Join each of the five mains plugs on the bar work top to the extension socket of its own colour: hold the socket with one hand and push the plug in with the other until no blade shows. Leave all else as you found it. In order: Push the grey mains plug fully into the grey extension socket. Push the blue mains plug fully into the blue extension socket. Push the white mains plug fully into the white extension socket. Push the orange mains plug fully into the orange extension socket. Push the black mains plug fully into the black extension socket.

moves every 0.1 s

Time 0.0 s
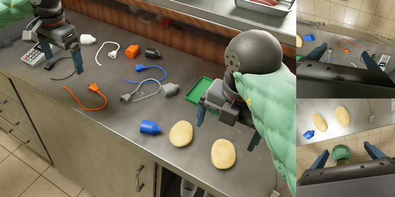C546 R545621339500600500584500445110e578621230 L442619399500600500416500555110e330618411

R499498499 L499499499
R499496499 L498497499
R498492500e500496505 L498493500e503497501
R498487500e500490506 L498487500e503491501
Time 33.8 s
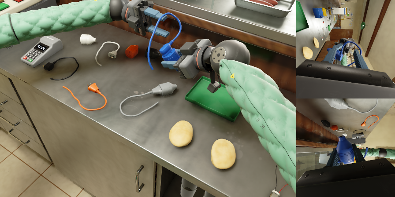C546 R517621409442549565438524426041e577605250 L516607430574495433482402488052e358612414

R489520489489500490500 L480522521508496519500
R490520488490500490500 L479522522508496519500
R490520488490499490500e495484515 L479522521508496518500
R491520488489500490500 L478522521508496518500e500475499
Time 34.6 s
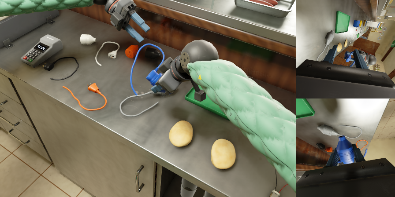C546 R509640400462581544444517419041e574590256 L498628449570550449538413468052e349590414

R491519488490500490500 L477522522508496519500
R492519487489500491500 L478521521508496519500
R492518487489500491500 L478520520508496518500
R493519488490500490500 L478520520508496518500
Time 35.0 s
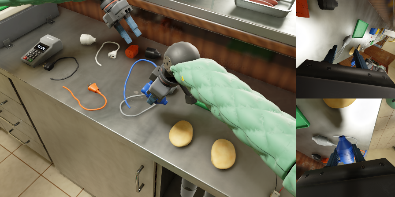C546 R506649395473592530446511417041e572585261 L489638459556572459561430463052e350581413

R492519488490500490500 L477520520508495518500e524486498
R493519488490500490500 L477520521508495519500
R493519489490499490500 L476519521508496519500
R495521489489500490500 L477521520508496519500
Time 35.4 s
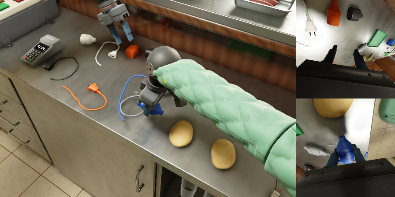C546 R503658390487598516448507415041e568581269 L479647468537588471579454461052e355573412

R496520490490500491500 L477519521508496518500
R497519492491500491500 L477519520508496518500
R498518493491500492500 L477519519508496518500e532513500
R499517495493500494500 L478520519508495519500e532520500
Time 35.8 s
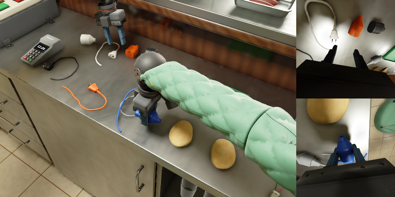C546 R502667388499600502448501415041e563579278 L469655477514597482590480462052e361570411

R500518497496500496500 L479522518508496518500e530526501
R500515498 L485521512506497514500e529524500
R500512498500500499517 L491519506504498509500
R500506498 L497511500502499505500
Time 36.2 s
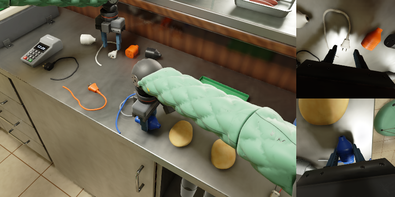C546 R502673387502600500448501415047e562581281 L464664483498599490594499466052e367575411

hold
hold
L499498499
hold
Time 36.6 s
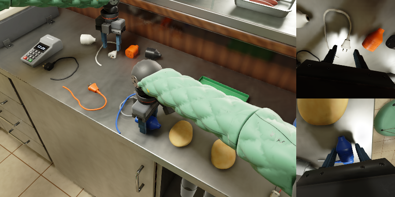C546 R502673387502600500448501415058e562582281 L463664483497599490594500466052e368575411

hold
hold
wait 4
R501499498
hold
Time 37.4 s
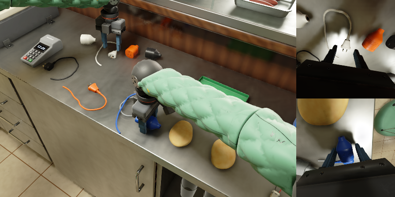C546 R503674387502600500448501415058e562582281 L464665483497599490594500466052e368575411

hold
R500498499 L500498498
hold
L500502498
L501510499
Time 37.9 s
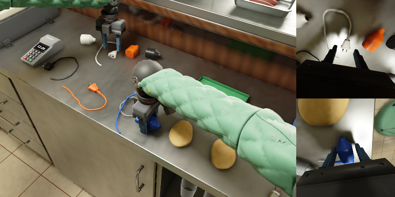C546 R503674387502600500448501415058e562582281 L464666482497599490594500466052e368576411

L501515499
L501516498
L500513498
L499510498
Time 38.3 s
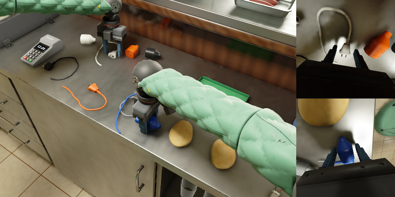C546 R503674387502600500448501415058e562582281 L464673483497599490594500466052e369580411

L499506498
hold
hold
L500497499501500500460
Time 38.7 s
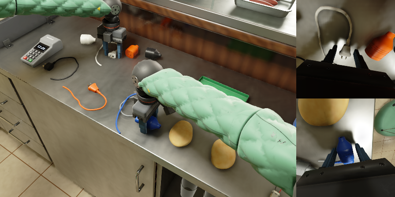C546 R503674387502600500448501415058e562582281 L464674482497599490594500466052e369581411

L500498499501500500460
L500498498500500500460
L499498498500500500465
hold
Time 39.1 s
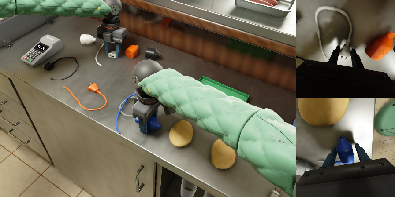C546 R503674387502600500448501415058e562582281 L464674482497599490594500466035e369580411

hold
L500498499
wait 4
R500488499e498498503 L499482499
R500477499e497493503 L500465498
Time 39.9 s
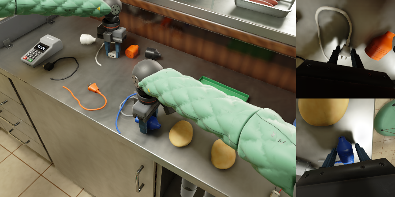C546 R503672387502600500448501415058e562581281 L464672482497599491594500466035e369579411

R499473500500503500500e496492504 L500450496500498500500
R499476501500507500494 L502449491500495501500
R500480506499510500500 L508461478500493501500
R501482512499512500500 L515478464500491501500
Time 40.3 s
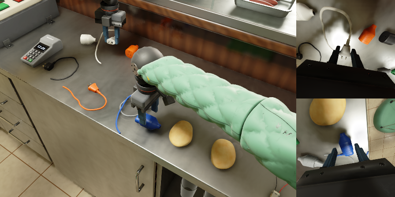C546 R503663388502600499441501419052e561576281 L465654478497600491596500471035e366569409

R501485518499514500500 L518499456500491500500e504504501
R501488520499514500500 L519512454500490500500e505513503
R501492522499514499500 L518523455500490500500e510514502
R500494522499514499500 L516528459500491500500
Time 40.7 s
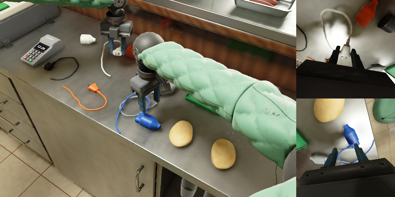C546 R503658397502600497426499433052e557574287 L473658460498600491599501485035e364567409

R500494522499514499500 L512531470500492500500
R501494522499514499500 L507532481500493500500
R501496520499512500500 L503528491
R500496516500510500500 L500520497500499499517
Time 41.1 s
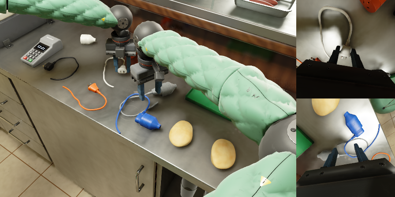C546 R504657405502600495415499447052e551574294 L477670452498600491600501494035e366571410

R500497508 L500510498
R500497501500502499500 L499501498
R500498498 L500497498
hold
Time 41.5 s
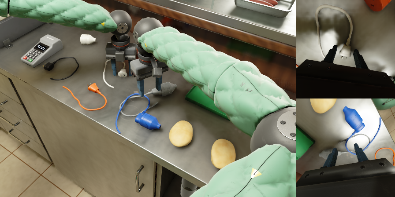C546 R503656409502600494412499453052e550573296 L476674452499600491600500495052e366573410

hold
hold
hold
hold
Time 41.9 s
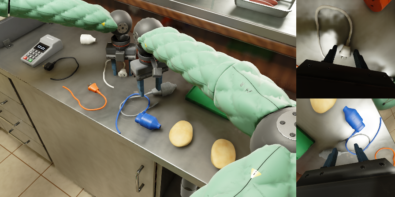C546 R504656409502600494412499453052e550574296 L477674452499600491600500495052e366573410

L501498498
hold
hold
hold
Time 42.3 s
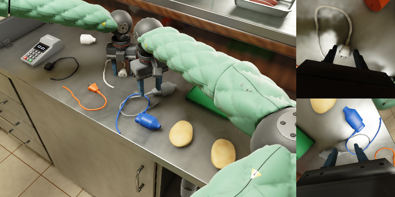C546 R504656409502600494412499453052e550574296 L477674452499600491600500494052e367573410

R496499505500502500500 L500483499
R493499511500504500500 L499470500500498501500
R489499516500506500500 L495466505501492501500
R488499518500507500500 L491475510501487501506
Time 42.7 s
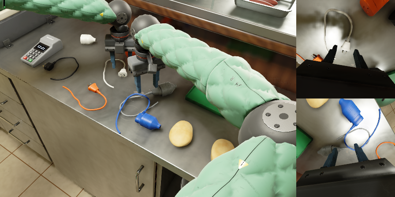C546 R500656414502600494409499459052e547574300 L476664453499600491600501502052e365569410

R486500520500508500500e477509528 L486482516501483501500e503498499
R486501522499508500500 L483487519501482501500e501502500
R485501523499508500500 L481490522501481501500e496514504
R485500522500508500500 L480493523501481501500e495521506
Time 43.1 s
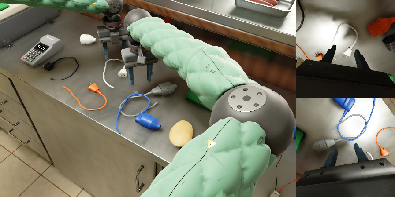C546 R494657424501600492405498470052e538576309 L469660462500600492596502528058e360567410

R485499522500509499500 L480495523501481501500e497516504
R486500521500509499500 L480496521501481501500e502510502
R486499521500508500500 L480495522501481501500
R486499522500508500500 L480496522501481501500
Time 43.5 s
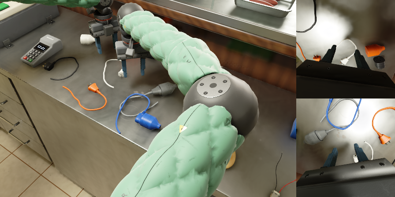C546 R488658434500600491402499482052e529578318 L460659472501600493585503553058e355568411

R485500523500508500500 L481496523502481501500
R485501522500508499500 L480496524502481501500e500521505
R486501522500508499500 L479496523501481501500
R486501521500508500500 L479497522501481501500
